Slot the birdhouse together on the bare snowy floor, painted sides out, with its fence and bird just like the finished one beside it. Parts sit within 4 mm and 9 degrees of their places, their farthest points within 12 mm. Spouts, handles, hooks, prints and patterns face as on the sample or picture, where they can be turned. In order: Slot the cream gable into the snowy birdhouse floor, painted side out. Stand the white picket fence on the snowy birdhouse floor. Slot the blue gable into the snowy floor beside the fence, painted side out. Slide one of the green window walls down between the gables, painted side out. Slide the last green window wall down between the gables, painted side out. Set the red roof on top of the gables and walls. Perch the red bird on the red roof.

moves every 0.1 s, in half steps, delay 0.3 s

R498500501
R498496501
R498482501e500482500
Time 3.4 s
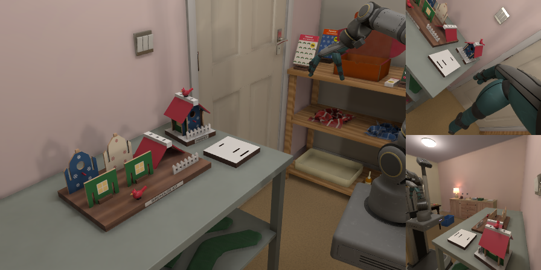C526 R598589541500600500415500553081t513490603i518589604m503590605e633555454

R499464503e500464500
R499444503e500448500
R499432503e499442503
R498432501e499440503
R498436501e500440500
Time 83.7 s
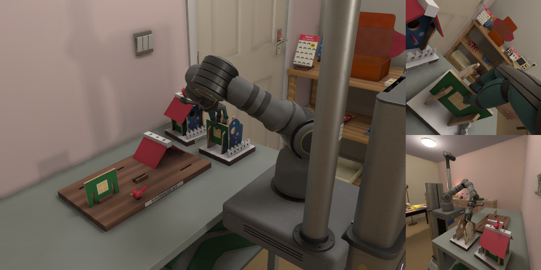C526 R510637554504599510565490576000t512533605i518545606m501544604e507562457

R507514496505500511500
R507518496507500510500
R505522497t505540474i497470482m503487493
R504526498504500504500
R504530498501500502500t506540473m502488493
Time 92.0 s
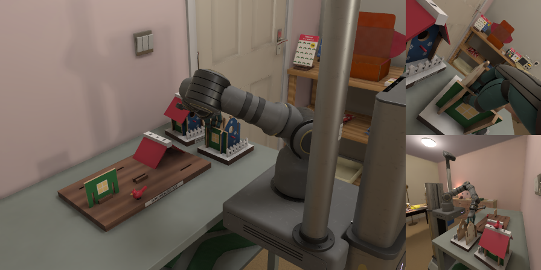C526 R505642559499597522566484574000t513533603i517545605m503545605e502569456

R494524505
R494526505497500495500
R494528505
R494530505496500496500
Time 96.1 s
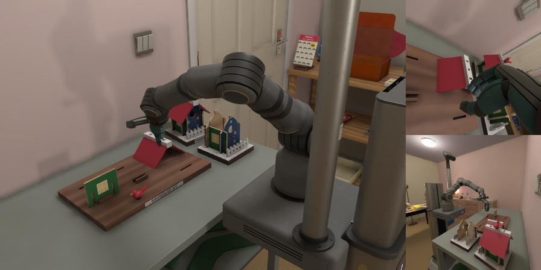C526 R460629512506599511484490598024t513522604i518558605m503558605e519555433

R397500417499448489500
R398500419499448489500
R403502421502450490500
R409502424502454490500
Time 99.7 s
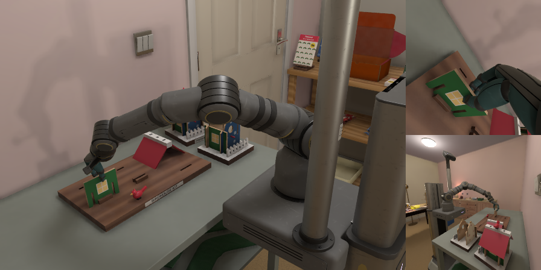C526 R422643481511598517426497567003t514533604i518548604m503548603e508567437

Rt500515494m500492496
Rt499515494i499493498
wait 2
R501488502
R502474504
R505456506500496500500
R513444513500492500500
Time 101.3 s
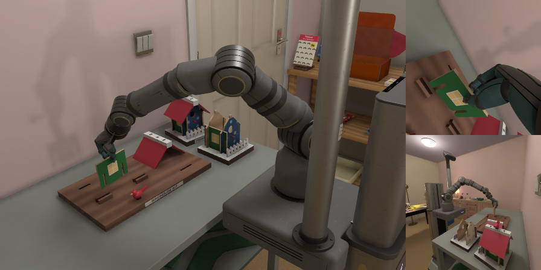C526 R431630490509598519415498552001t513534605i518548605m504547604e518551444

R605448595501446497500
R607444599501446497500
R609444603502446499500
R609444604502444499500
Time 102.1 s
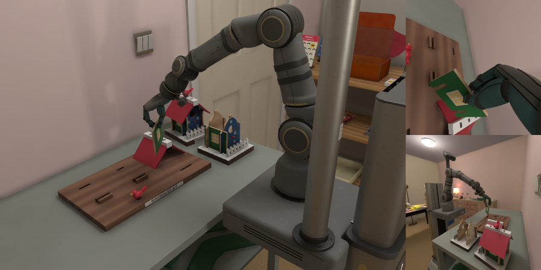C526 R461618516502598520400501503001t513534605i518548605m504547604e546536470

R615454606501446497500
R615456606501446497500
R617460607501446497500e491530576
R617466605501446497500
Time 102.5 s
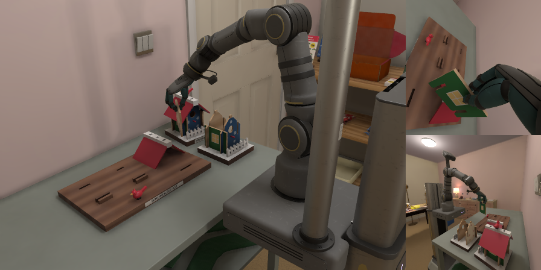C526 R480609534496598521404502472001t513534605i518548605m504547604e550536475

R617476605501446497500
R616488604501446497500
R611506599501448497500
R602526590503452496500
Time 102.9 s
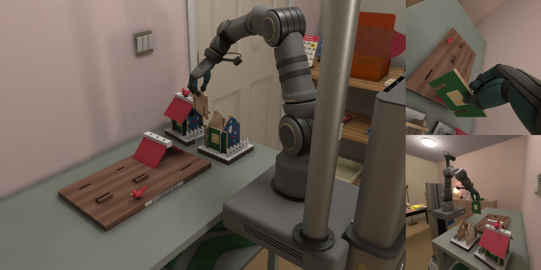C526 R497602550491598519416503446001t513534605i518548605m504547604e549540486

R580546572501462497500
R556560550501472497500
R533562531
R516554514
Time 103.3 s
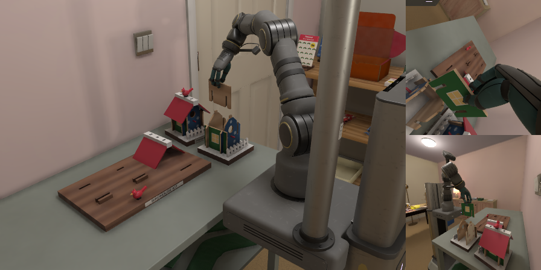C526 R514602565487598517434505425001t513534605i518548605m504547604e550550502

R507536505
hold
R500508500
hold
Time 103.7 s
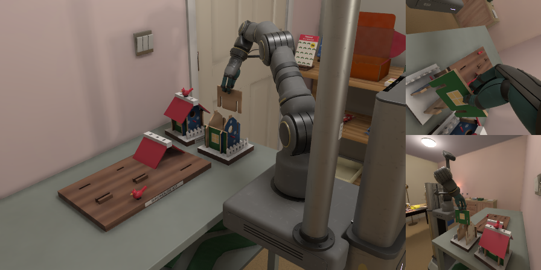C526 R522611571486598516444505418001t513534605i518548605m504547604e551559510

hold
hold
hold
hold
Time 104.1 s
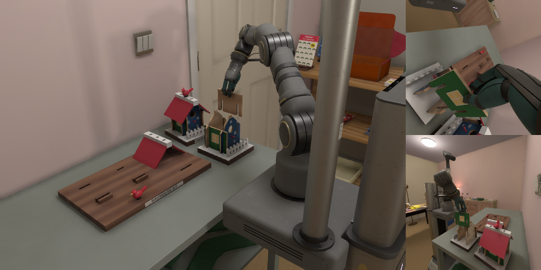C526 R522613571487598516444506417001t513534605i518548605m504547604e551559510

hold
R497500499
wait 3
R500498500
hold
hold
R500502500498504501500
R500508500494508501500
R501514502491512500500
R503520501489514501500
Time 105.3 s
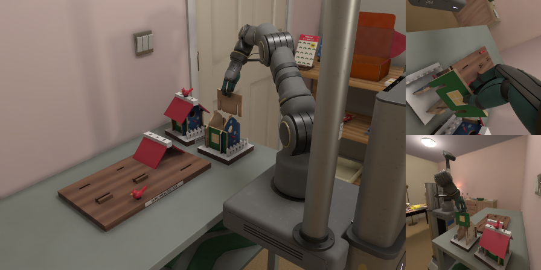C526 R522613571487598516444506418001t513534605i518548605m504547604e551559510

R503524501491512500500
R503526501
R500520500496504500500
hold
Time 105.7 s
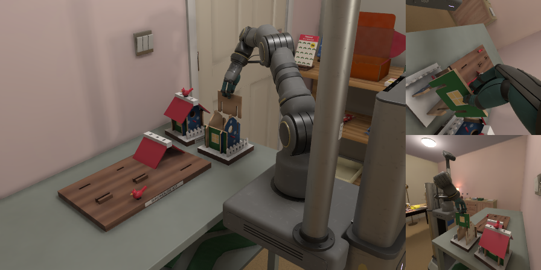C526 R522615571487598513441503420001t513534605i518548605m504547604e551560511

hold
hold
R500500500
hold
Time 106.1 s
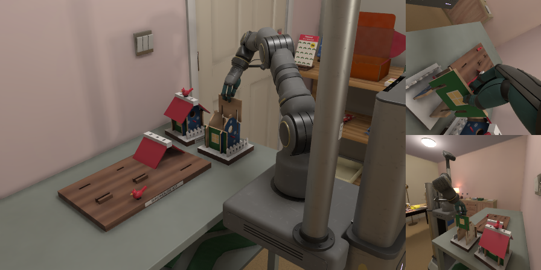C526 R522618571487599510437500422001t513534605i518548605m504547604e551561512

hold
R500504500
R500508500500502500500
R498512501
R498514501
R500516500
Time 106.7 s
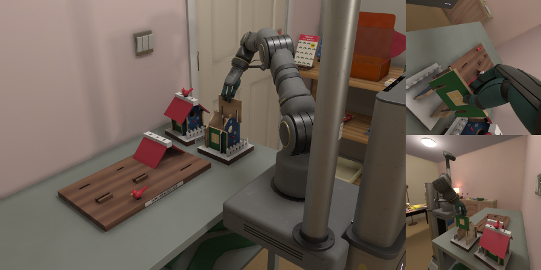C526 R522619571487599510437500422001t513534605i518548605m504547604e551561512

R500516500
R500518500
R500518500
R500498500
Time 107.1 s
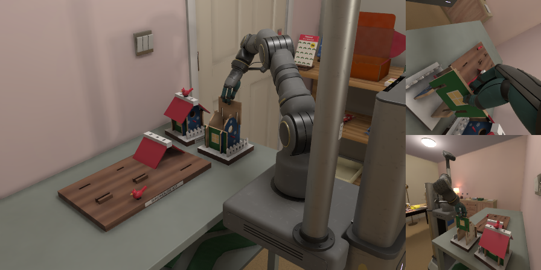C526 R522621571487599510436500423001t513534605i518548605m504547603e551562512

hold
hold
hold
hold
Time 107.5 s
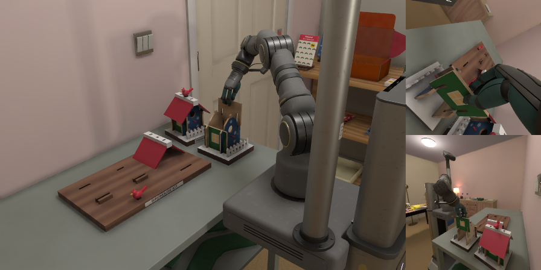C526 R522622571487599510436500423001t513533605i518547605m504546603e551562512

hold
R500498500501502497500t501508498i500497499m500501501
R499500498502504495500t503523489i499487494m500496498
Rt505535478i498478488m500491495
R499502498t505538474i498475485m500488493
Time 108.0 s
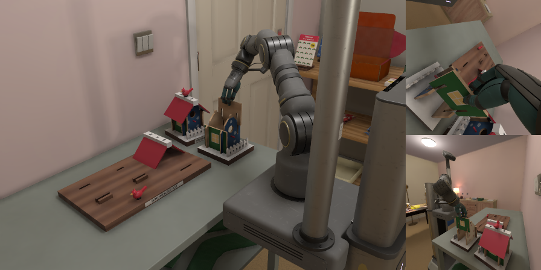C526 R522622571487599510436500423001t513533605i518547605m504547603e551562512

R500506500501502497500t505537475
Rt505536476
R498508501
hold
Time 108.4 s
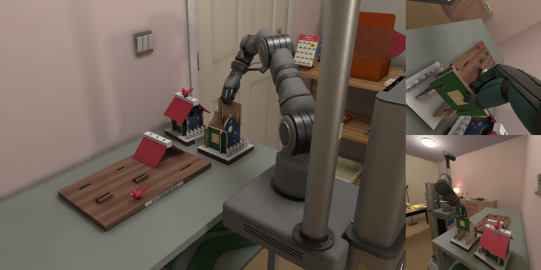C526 R522622571490599511435502424000t513535604i518547605m503547604e551561511

R499506503
hold
hold
hold
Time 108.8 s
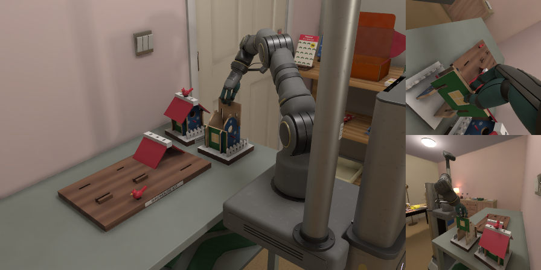C526 R522622571490599512435502424000t513535604i517547605m501547603e551561511

R499508503499498498500
R500512504498496496500
R500516504
R500520504
R499520503
R499524503
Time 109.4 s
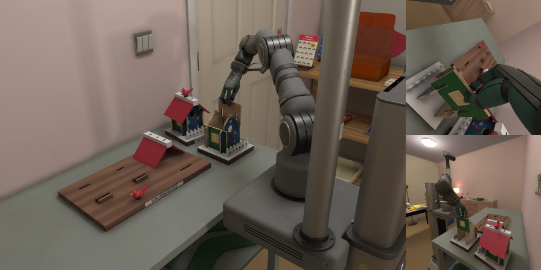C526 R522622571491599511436503424000t513535604i517547605m501547603e551561511

R499524503
R499526503
Rt504536476i499475486m503488495
hold
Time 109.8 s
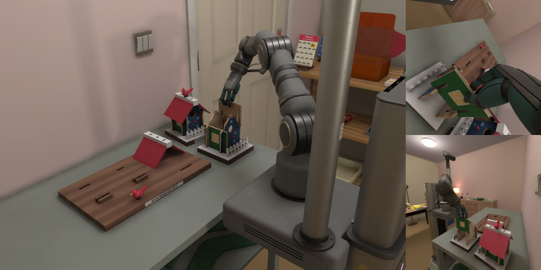C526 R522623571491599511436503423000t513535604i517547605m501547603e550562512

hold
Rm504488494
hold
hold
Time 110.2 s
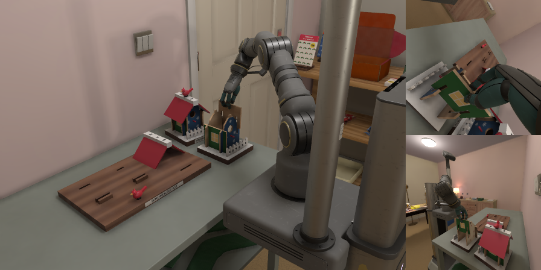C526 R522625571491599511436503423000t512535604i517547605m500547603e550563512

R498504501t501520490i499487494m498493496
R500498500t499500500i499500500m496499500
Rt499499500i500501500m496501500
R500498500t500499500i501502500m498501500
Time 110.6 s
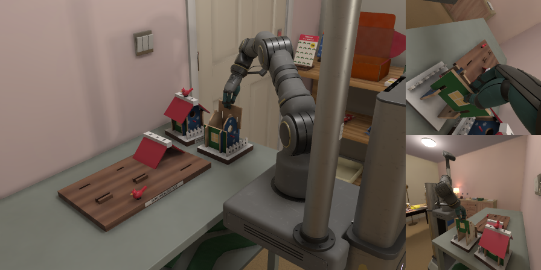C526 R522625571491599511436503423000t513535604i517547605m507547604e550563512

Rt500499500i501502500m499502500
Rt500499500i500503500m499503500
R496498502501500502500t500492499i500506500m500507500
R495498503503500505500t500492500i500505500m500506501
R490498507505500506500t500494500i501502500m501503501
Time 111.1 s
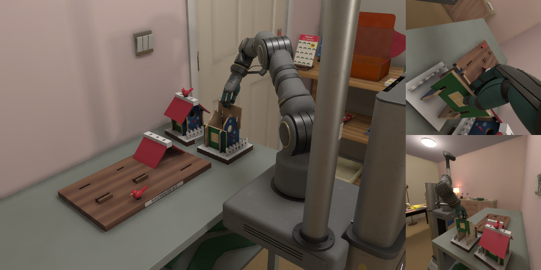C526 R522625571492599511436503423005t512532605i517549605m503549604e550562512

R489498510506500508500m501500501
R491498509
R494500505
hold
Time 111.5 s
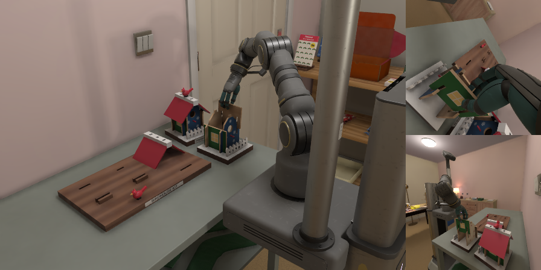C526 R522625571490599512436503423017t512525604i517555605m503555605e551562512

hold
hold
Rt501503500i500499500m500498500
Rt501505500i500497500m500495500
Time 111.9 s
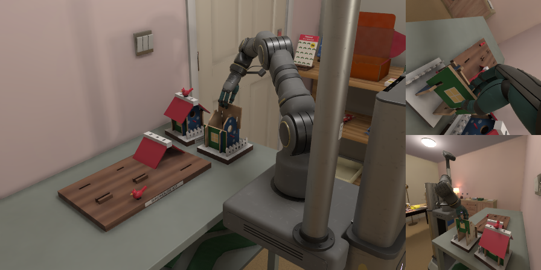C526 R520625572487598514436503423017t512524604i518554605m503554605e551562512

hold
Rt500505500i500496500m500495500
Rt500504500i500496500m500495500
Rt500504500m500495500
Rt500504500i500496500m500497500
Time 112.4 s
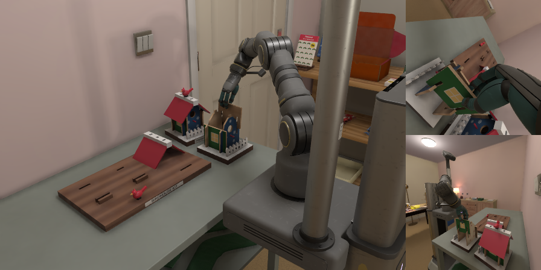C526 R520625572487598514436503423011t513528604i518552605m503551605e551562512

Rt500499500i500496501m500501500
Ri500496500
Rt501516494i499492496m500493497
Rt504532484i498483490m501488494
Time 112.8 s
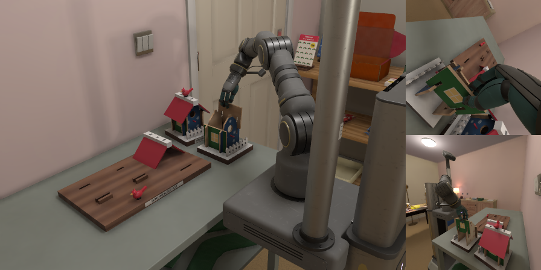C526 R520625572487598514436503423004t513531605i518548605m503547606e551562512

Rt506541474i498477486m501485492
Ri498477486
Rt506538475
hold
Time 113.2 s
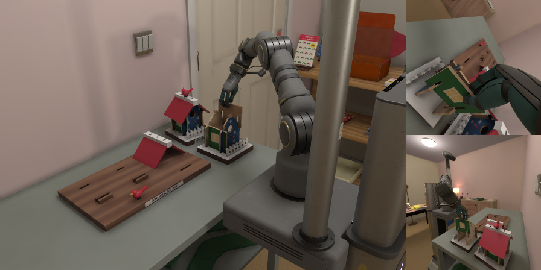C526 R520625572487598514436503423000t513533604i519545605m504546605e551562512

hold
R496502504496506497500
R494506505493512495500
R494510505492512493500
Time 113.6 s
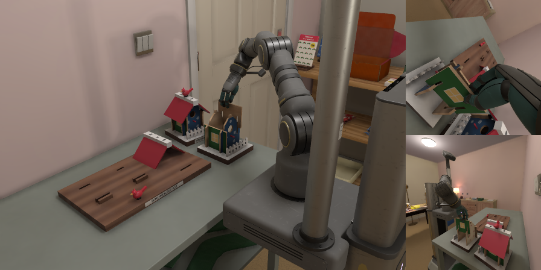C526 R520625572487598514436502423000t513534604i517546605m503546605e551562512

R496514504
R497520504
R497524504
R499528503
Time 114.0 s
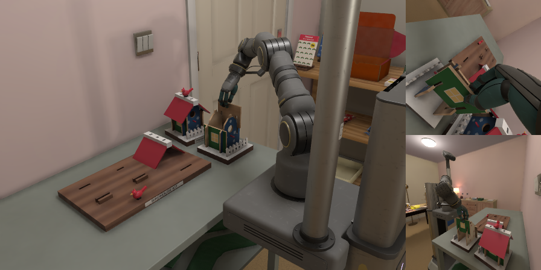C526 R520625573490599511433502426000t513534604i517546605m503546605e550564513

R497530504
R499528503
R499524503
R499526503
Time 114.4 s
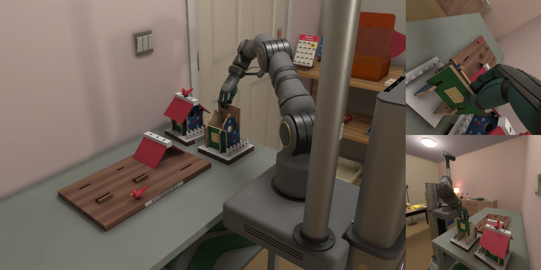C526 R520627573491599511432502427000t513534604i517546605m503546605e550565514

R499526503
R499524503
R499524503
hold
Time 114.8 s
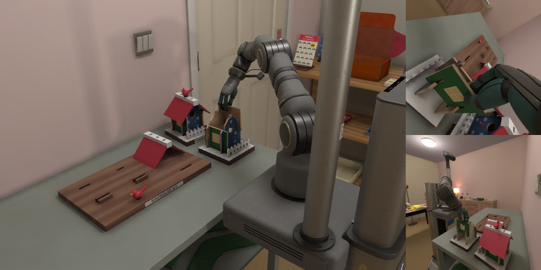C526 R520628573491599511432502427000t513534604i517546604m503546605e550565514

hold
R500516500498500501500
R502510499499498503500
R504506496503496505500
R508504494506496508500
R510506493509496509500
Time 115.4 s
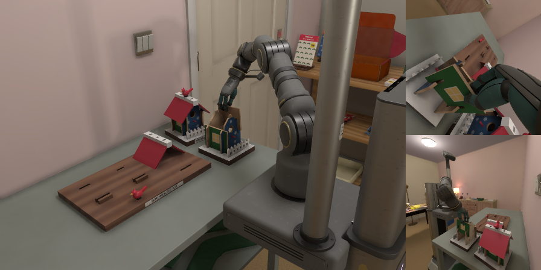C526 R519629573491599511432502427000t512534604i517546604m503546605e550565514

R510506493509498509500
R508510494508498507500
R506512495505498506500
hold
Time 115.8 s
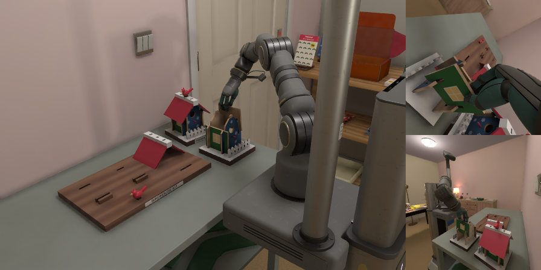C526 R520628572487598513433501426000t512534604i517546604m503546605e551563513

hold
hold
hold
R500506500t504530483i499482490m501489494
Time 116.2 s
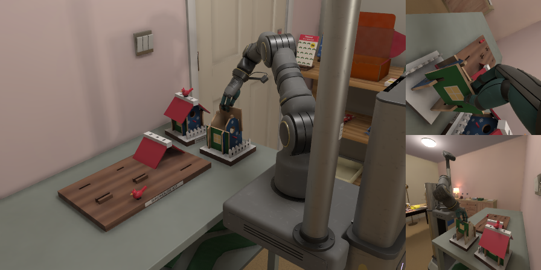C526 R521629572483597517433501425000t512534604i517546604m503546605e552561511

R498500501t501511496i500493497m500496498
Rt500499500i500501500m500501500
Rt500499500m500501500
Rt500499500i500502500m500502500
R500500500499500498500t500499500i500502500m500502500
R502498499494500492500t500494500i500506500m500506500
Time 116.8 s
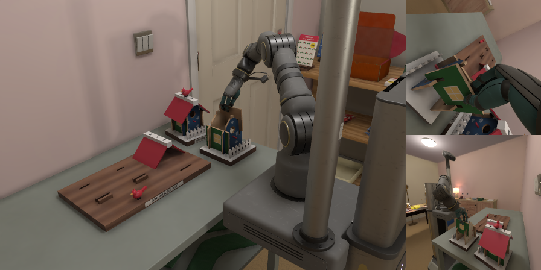C526 R521628572483597516434501425002t512533604i518547605m503547606e552560511

R504496496488500484500t500492500i500507501
R507496492484500481500t500494500i500505501
R510496488484500481500i500501500
R510496488486500485500i500499500
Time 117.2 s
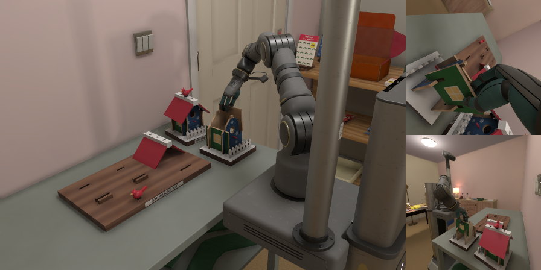C526 R521628572484597516434501425008t512530604i518550605m503550606e552561511

R510498488489500487500m501500500
hold
R504498496496500496500
hold
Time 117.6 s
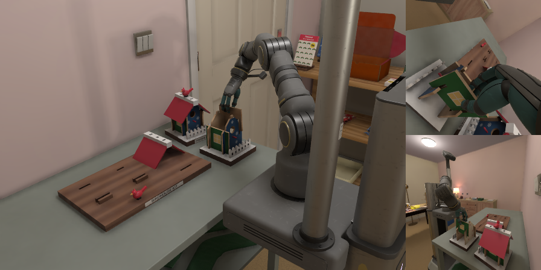C526 R523628570494600507434501425017t512524604i518554605m503554606e551563513

hold
hold
hold
Rt500505500i500495500m500494500
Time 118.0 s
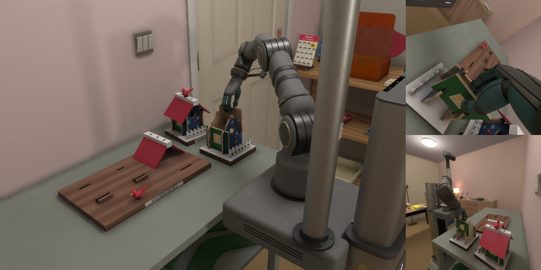C526 R523628569496600505434501425017t512524604i518554605m504554606e550564513

hold
Rt500505500i500494500m500494500
Rt500505500i500494500m500494499
Rt500505500i500494500m500494500
Rt500505500i500494500m500499500
Rt501508497i500494497m500497498
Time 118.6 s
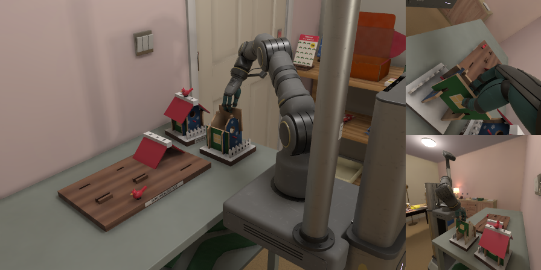C526 R523628569496600504434501425008t512528605i518549606m504548606e550564513

Rt503524489i499485492m500492495
Rt505535478i498476485m500487492
Rt506537475i496475484m501487492
Rt505537476i495474485m500486492
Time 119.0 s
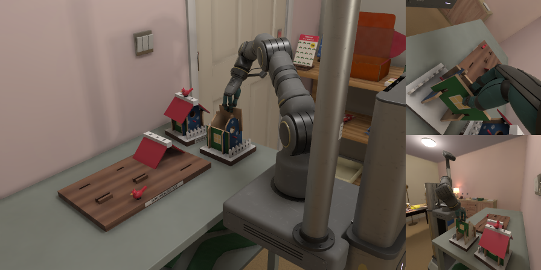C526 R523628569496600504434501425003t513531605i518546606m504546606e550564513

Rm498486492
Ri497474484
hold
hold
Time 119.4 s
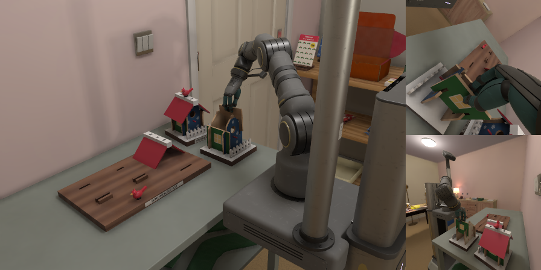C526 R523628569496600504434501425000t513533604i518545605m503545605e550564513

R500504500
R501510502498500501500
R503514501499500503500
R503518501500498504500
R504520498503498505500
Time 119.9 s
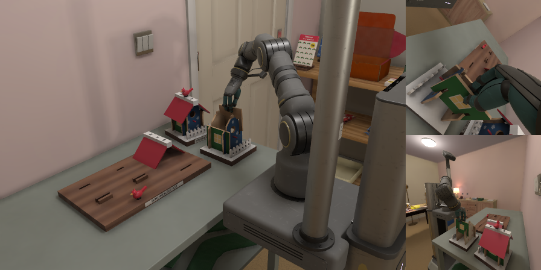C526 R523628569496600504434501425000t512533604i518544605m504545605e550564513

R504522498504498504500
R504522498505498506500
R504520498505498506500
R504518498504498504500
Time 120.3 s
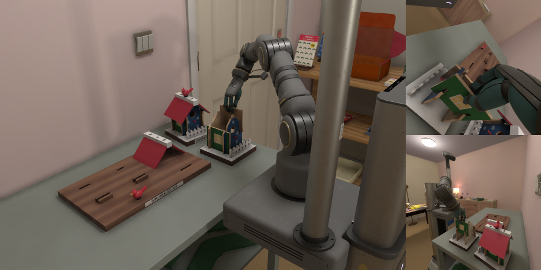C526 R524629568494600505434500425000t513533604i518544605m504544605e551564513

R502518499504498503500
hold
hold
hold
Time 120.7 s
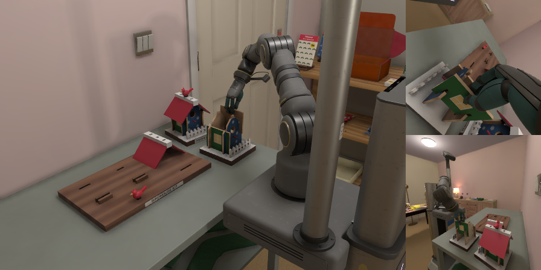C526 R525630568491599507435500424000t512532604i518544605m504544605e552562512

hold
R499518503497500499500
R497522504496498497500
R497526504494498496500
R496528504
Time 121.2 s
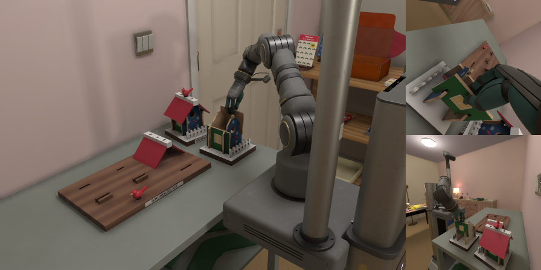C526 R525630568490599508435500424000t512532604i518544605m504544605e552562512

R495528503496498496500t507537475m500487493
R496526504496500496500
hold
hold
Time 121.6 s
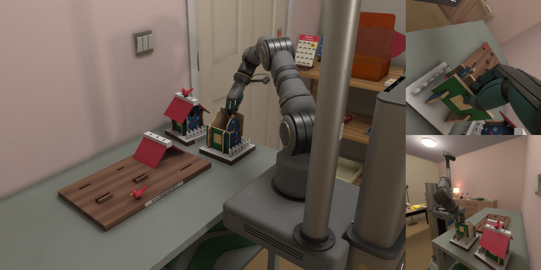C526 R525632568491599506436499423000t512532604i518544605m504544604e552564513

hold
R496514502499500498500
hold
hold
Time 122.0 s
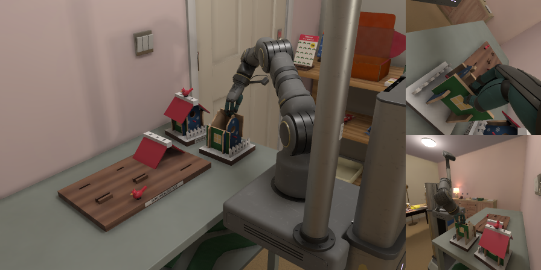C526 R525633568493600505436499423000t512533604i518544605m504544604e551565514

R497520504496500497500
R497526504495498498500
R496534504
R496540504495500498500
R496546504496500497500
R494550505
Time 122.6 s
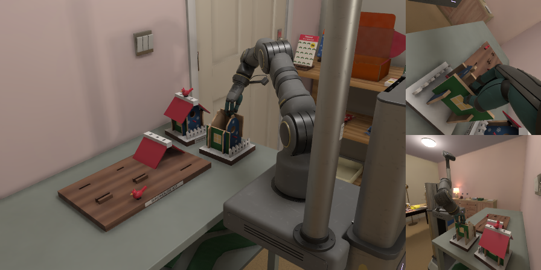C526 R525634568493600504436499423000t513533604i518544605m504544604e551566515

R496544504
R496538502499500498500
R498536501
R498534501498500496500
